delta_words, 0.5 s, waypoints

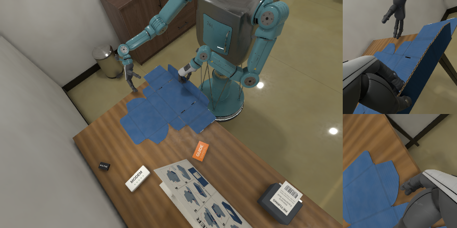R -343 874 694, 65 21 -73, -49 85 -20, 96, tips 15 -12 123, 21 106 124, 4 106 125. L -42 891 702, -6 100 -2, 96 6 26, 1, tips 16 -36 124, 22 -53 126, 4 -50 123. Base. Camera 960, -12 88 46, 99 14 0

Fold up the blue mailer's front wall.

R right 9 down 16 near 19 tipaway 0t500500500i500500500m500500500 L up 81 tipnear 1 tipleft 6 close 1t500487496i497514495m500502500 B500500500
